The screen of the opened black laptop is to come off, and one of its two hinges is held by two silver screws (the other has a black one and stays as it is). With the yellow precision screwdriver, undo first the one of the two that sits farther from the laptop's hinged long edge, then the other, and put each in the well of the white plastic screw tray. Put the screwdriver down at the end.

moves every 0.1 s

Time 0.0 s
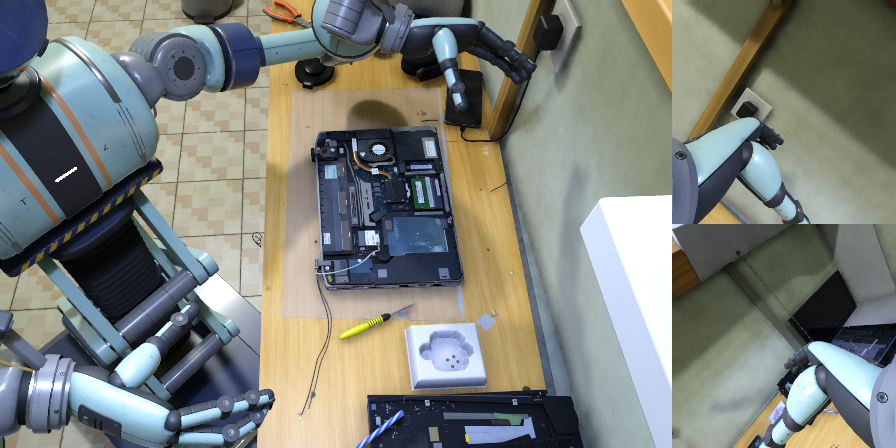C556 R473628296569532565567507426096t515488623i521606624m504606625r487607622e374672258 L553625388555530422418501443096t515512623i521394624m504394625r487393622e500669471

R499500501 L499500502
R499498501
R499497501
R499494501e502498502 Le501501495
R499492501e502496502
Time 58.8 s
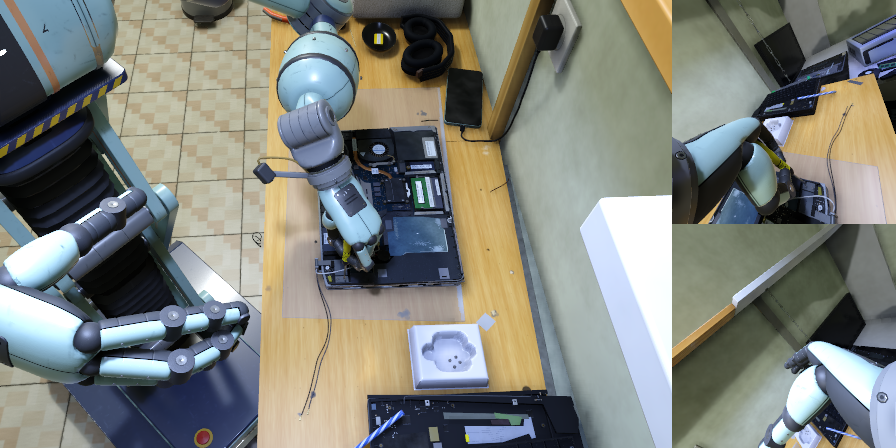C556 R473579296569532565567507426096t515488623i521606624m504606625r487607622e372623258 L506684355502600493436507577001t519465607i519444608m507455563r490457555e491646462

L499499500501518499500
L500499500500518500500
L500500500500518500500t500487494
L500499500501518499500
L499499500501519499500
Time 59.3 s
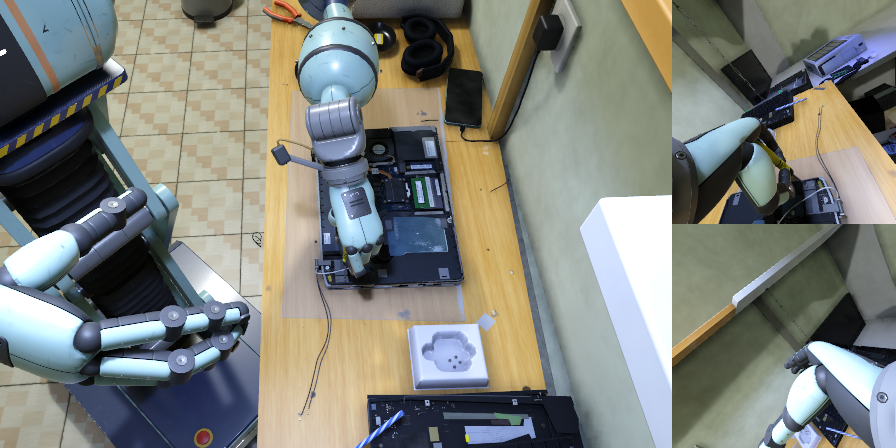C556 R473579296569532565567507426096t515488623i521606624m504606625r487607622e372623258 L506684354501600494467506594000t518465607i519444608m507455563r490457555e495638464

L499499500500519499500
L499500500500518499500
L500499500501517500500
L499499500500512500500
L499499500500507500500
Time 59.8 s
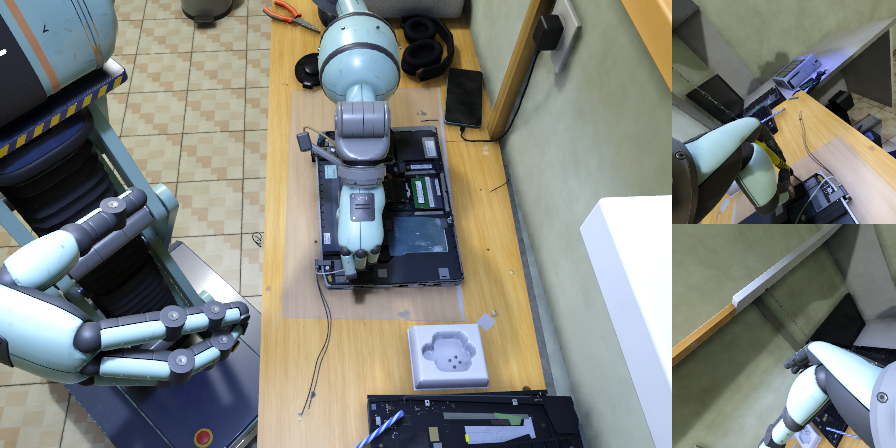C556 R473579296569532565567507426096t515488623i521606624m504606625r487607622e372623258 L507684353500600494498506600000t518465607i519444608m507455563r490457555e499633463

L499500501
hold
hold
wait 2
L497500502
L496500503
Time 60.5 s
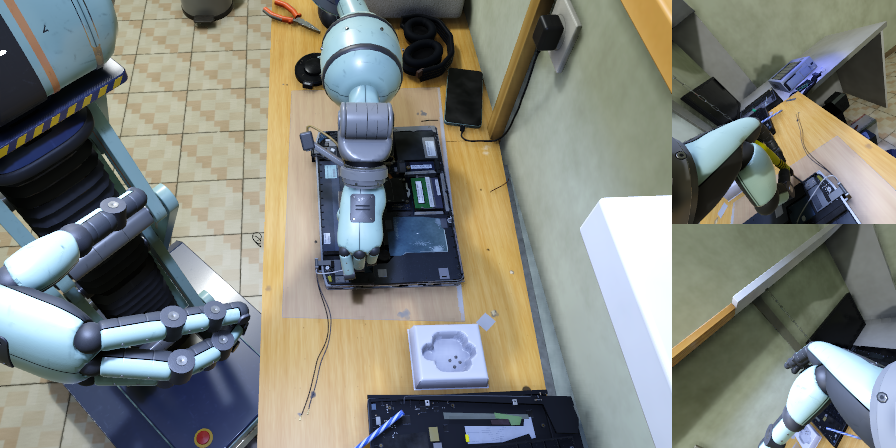C556 R473579296569532565567507426096t515488623i521606624m504606625r487607622e372623258 L506684353500600495500505600000t518465607i519444608m507455563r490457555e499633463

L497501503
hold
L499500501
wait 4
L499500501
hold
L499500501
L499501501
hold
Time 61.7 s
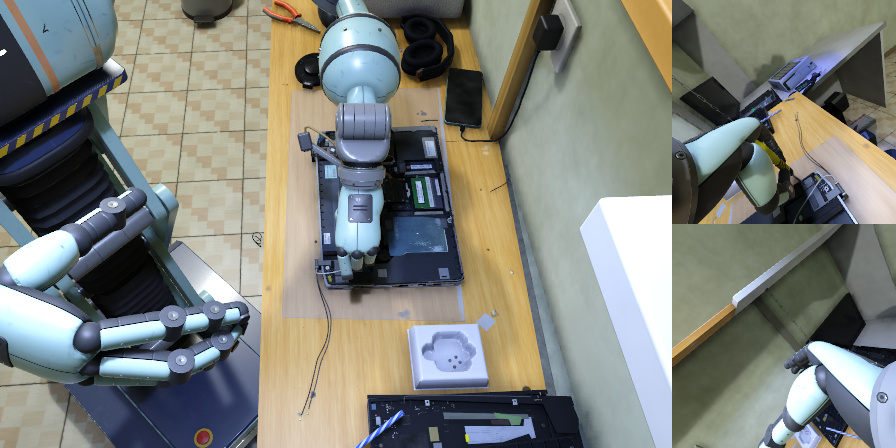C556 R473579296569532565567507426096t515488623i521606624m504606625r487607622e372623258 L506685353500600495500505600000t518465607i519444608m507455563r490457555e498633463

hold
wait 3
L499501501500497499500
L499501502500491499500
L499501502500487500500
L499501502500486500500
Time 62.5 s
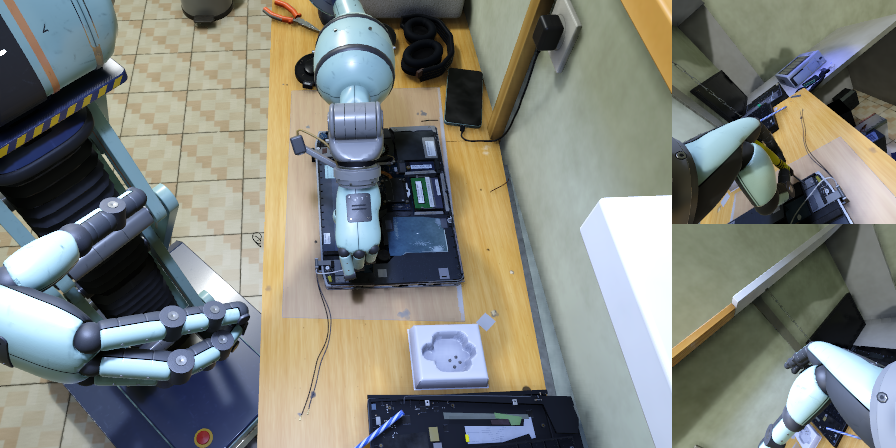C556 R473579296569532565567507426096t515488623i521606624m504606625r487607622e372623258 L506685354501600495489505599000t518465607i519444608m507455563r490457555e498634464

L499501502500490500500
L499501502500495500500
hold
hold
L499501501
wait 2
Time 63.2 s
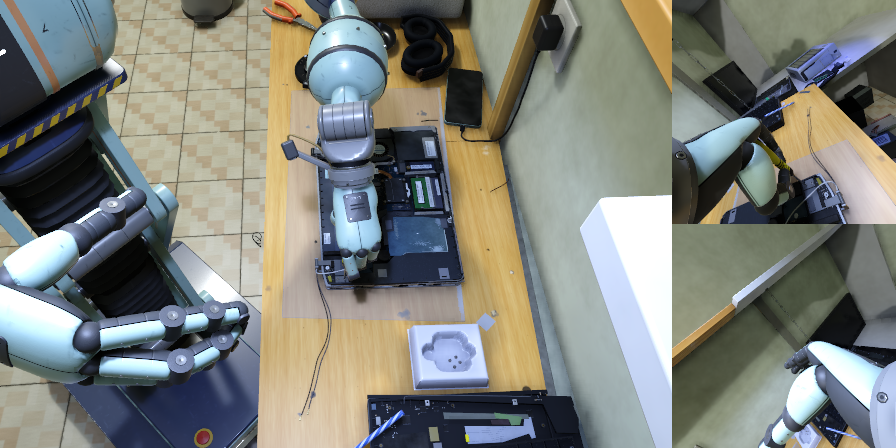C556 R473579296569532565567507426096t515488623i521606624m504606625r487607622e372623258 L506685354501600495480505598000t518465607i519444608m507455563r490457555e497636464

L499501502500499500500
L499501502500493500500
L499501502500487499500
L499501502500484499500
L499501502500485500500
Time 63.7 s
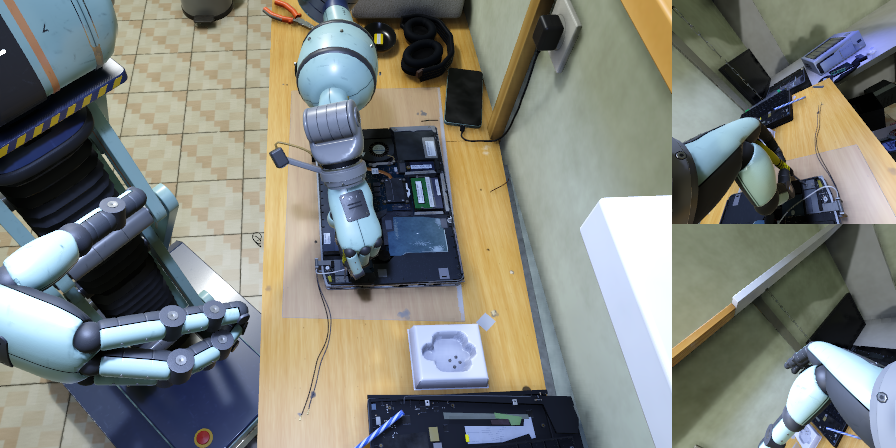C556 R473579296569532565567507426096t515488623i521606624m504606625r487607622e372623258 L506685354502600495464505593000t518465607i519444608m507455563r490457555e495639463

L499501502500491500500
hold
L500501501500499500500
hold
L499501502
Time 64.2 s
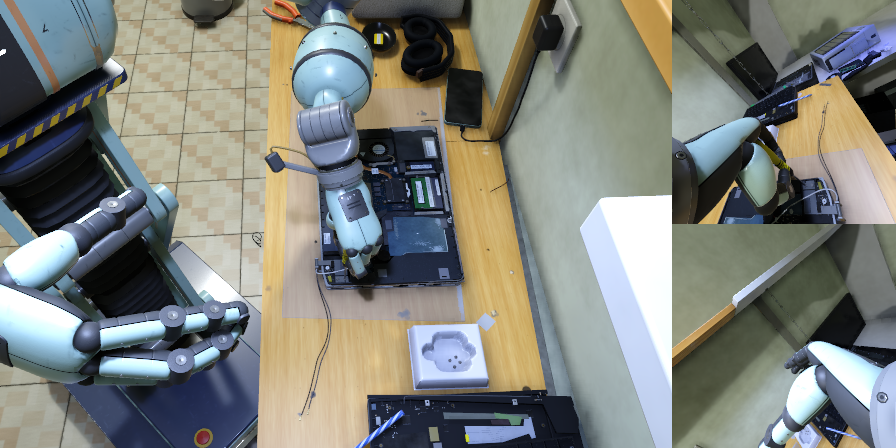C556 R473579296569532565567507426096t515488623i521606624m504606625r487607622e372623258 L506685354502600495457505590000t517465607i519444608m507455563r490457555e494641463

hold
hold
L499501501500499500500
L499501502500494500500
L498501503500489499500
L498501503500487499500
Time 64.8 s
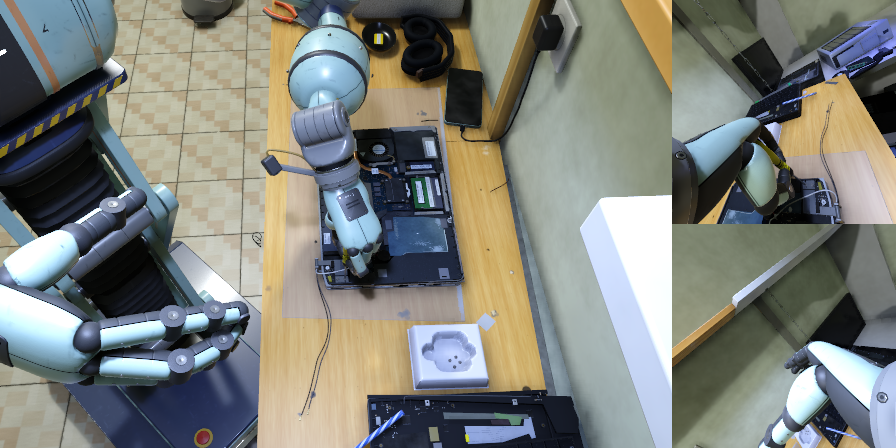C556 R473579296569532565567507426096t515488623i521606624m504606625r487607622e372623258 L506685354503600495449505586000t518465607i519444608m507455563r490457555e493643462

L498501502500487500500
L499501502500492500500
L499501502500497500500
L499502502
hold
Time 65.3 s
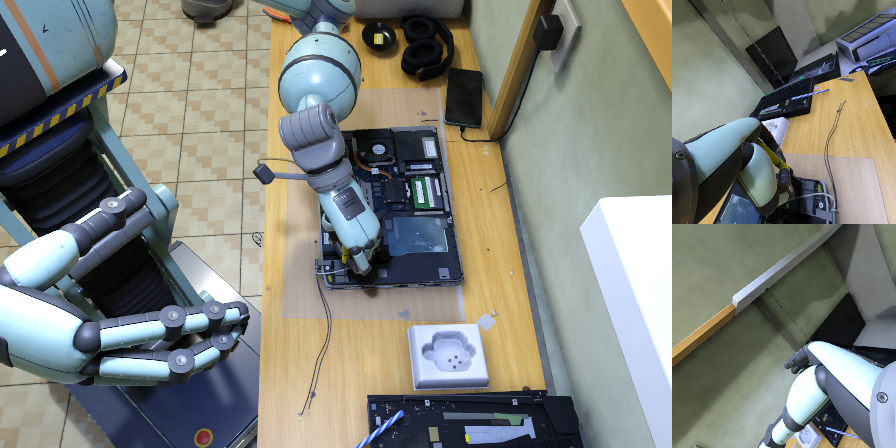C556 R473579296569532565567507426096t515488623i521606624m504606625r487607622e372623258 L506685354503600496439506579000t517465607i519444608m507455563r490457555e491646460

hold
L499501501501496500500
L498501502501490500500
L498501502500486500500
L499502502500484500500
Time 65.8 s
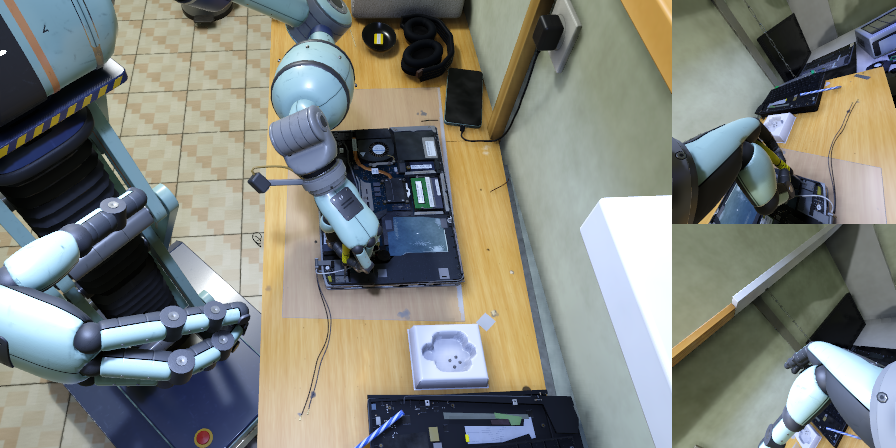C556 R473579296569532565567507426096t515488623i521606624m504606625r487607622e372623258 L506685355504600496427505568000t517465607i519444608m507455563r490457555e490649458

L498501502500487500500
hold
hold
hold
hold
hold
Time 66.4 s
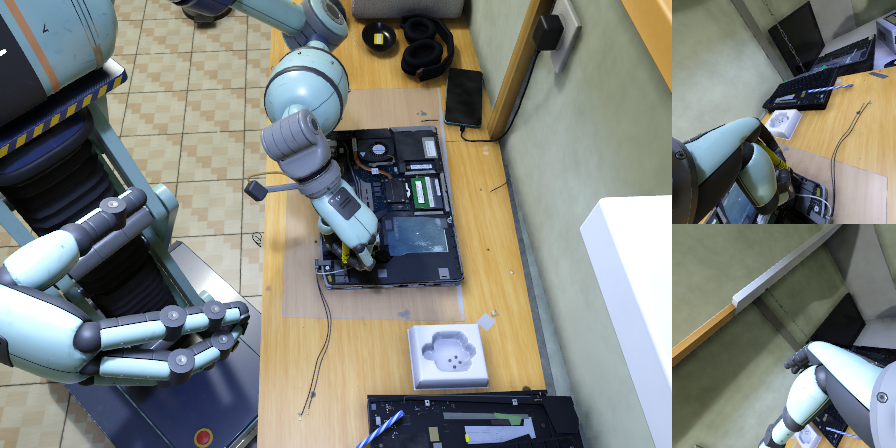C556 R473579296569532565567507426096t515488623i521606624m504606625r487607622e372623258 L506685355504600497422505562000t517465607i519444608m507455563r490457555e488653455

L499502501500496500500
L499501501500490500500
L498501502500487500500
L498501501500486500500
L498501501501489500500
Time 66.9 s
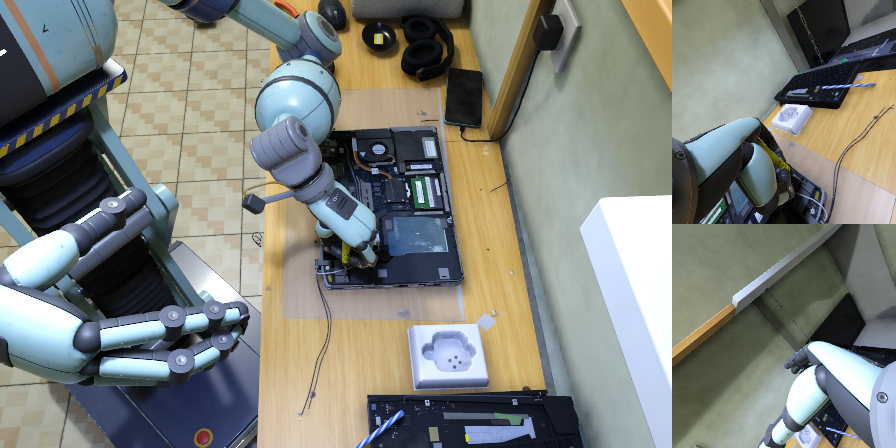C556 R473579296569532565567507426096t515488623i521606624m504606625r487607622e372623258 L505685355505600497411505545000t517465607i519444608m507455563r490457555e486657450

L498501501501494500500
hold
hold
hold
hold
L499501501500499500500
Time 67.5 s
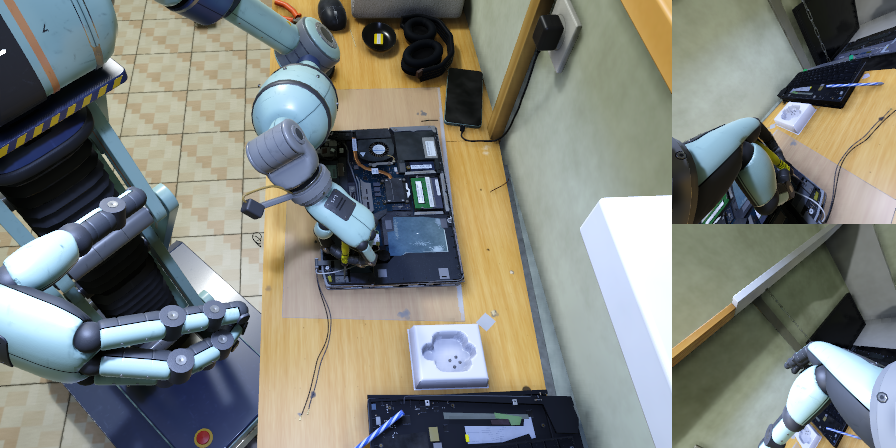C556 R473579296569532565567507426096t515488623i521606624m504606625r487607622e372623258 L505685355505600498409505542000t517465607i519444608m507455563r490457555e485659448

L499501501500495500500
L499501502500489500500
L498501501500487500500
L499500501500487500500
L499501501
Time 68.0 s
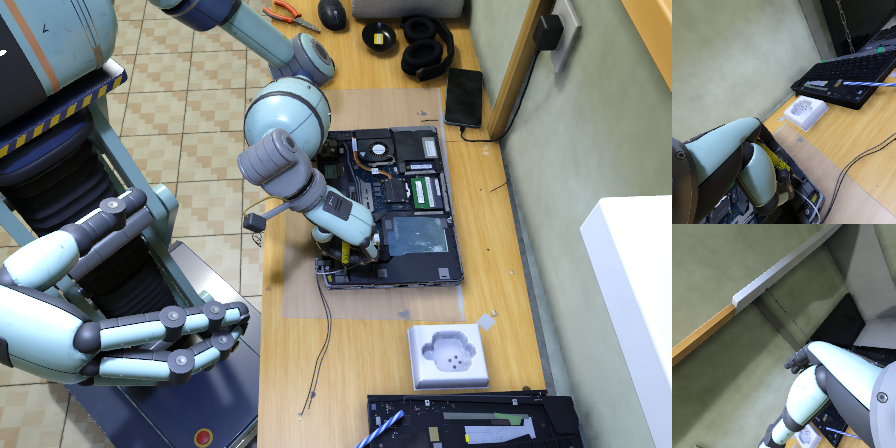C556 R473579296569532565567507426096t515488623i521606624m504606625r487607622e372623258 L505685355505600499403505524001t517465607i519444608m507455563r490457555e483663443

L499501501500497500500
hold
hold
L499500501t503487493
hold
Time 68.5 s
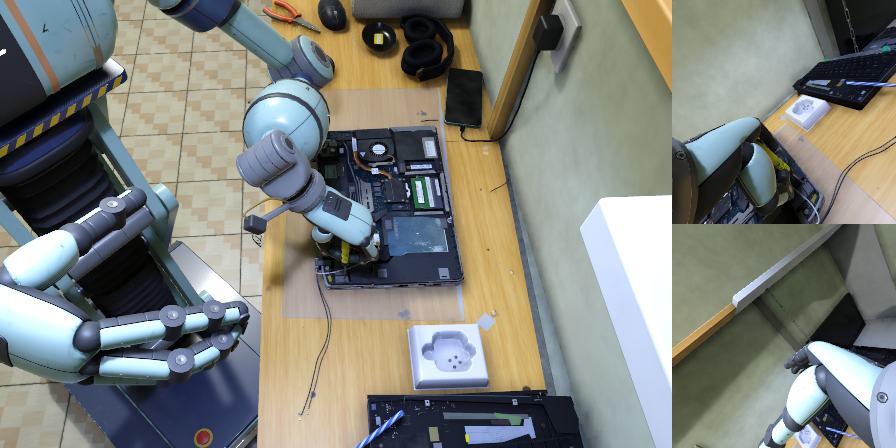C556 R473579296569532565567507426096t515488623i521606624m504606625r487607622e372623258 L505685355505600499403505522001t517465607i519444608m507455563r490457555e482663442

hold
L499501501t504481488i504517488m500501501r500500501
Lt504476484i505521484
Lt504475483i505522483
hold
Lm500499499r500500499
hold
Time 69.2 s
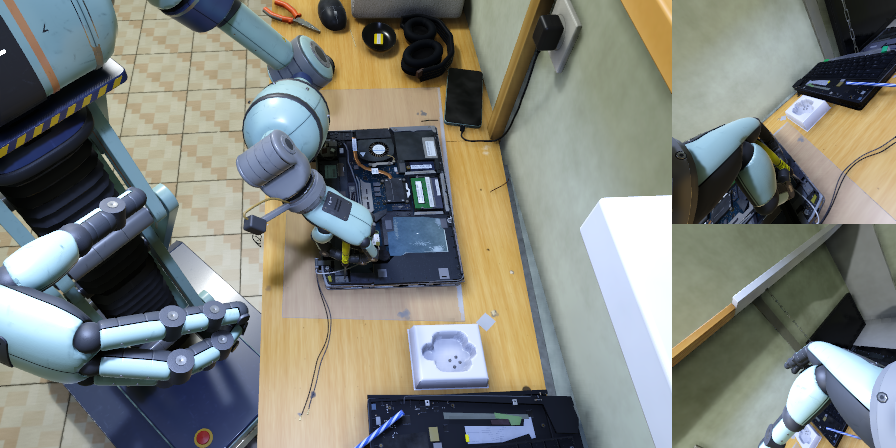C556 R473579296569532565567507426096t515488623i521606624m504606625r487607622e372623258 L505685355505600499403505523000t517465607i519444608m507455563r490457556e482663442

hold
L499501501501498500500
L499501501501493500500
L498501500500490500500
L498501500500488500500
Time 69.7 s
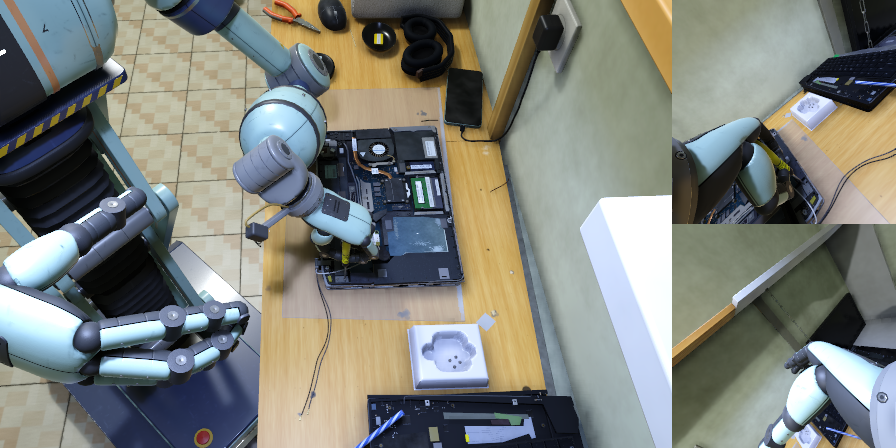C556 R473579296569532565567507426096t515488623i521606624m504606625r487607622e372623258 L505685355505600500401505512000t517465607i519444608m507454563r490457555e481665439

L499501501500491500500
L499501502500496500500
hold
L499501501
hold
hold
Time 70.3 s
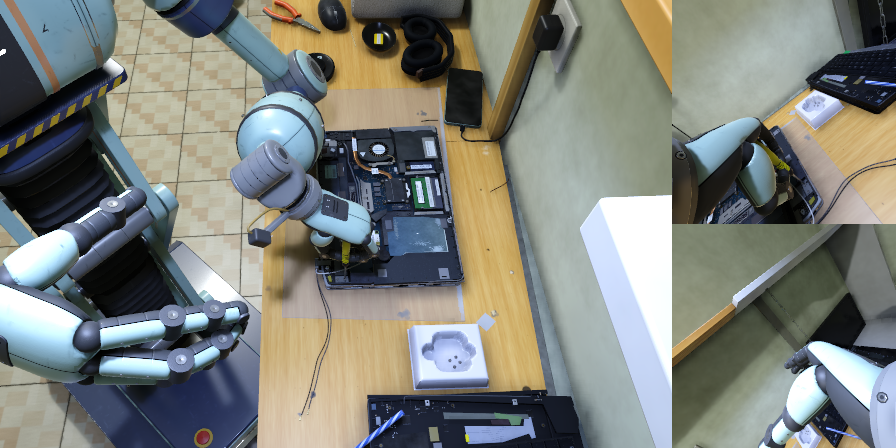C556 R473579296569532565567507426096t515488623i521606624m504606625r487607622e372623258 L505685355505600500400505506000t516465607i519444608m507454563r490457555e480666436

hold
L499501501500505500500
L499501501500510500500
L499501501500508500500
hold
